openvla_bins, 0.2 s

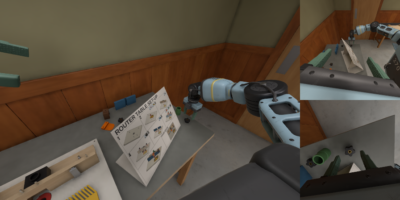R 268 103 764, -1 82 58, 53 49 -69, 61. L -262 -72 216, 74 2 67, 49 65 -57, 110. Base. Camera 592, 0 -82 -57

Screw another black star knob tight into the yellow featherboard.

127 145 140 128 129 129 142 128 128 128 128 128 128 255 128 128 128
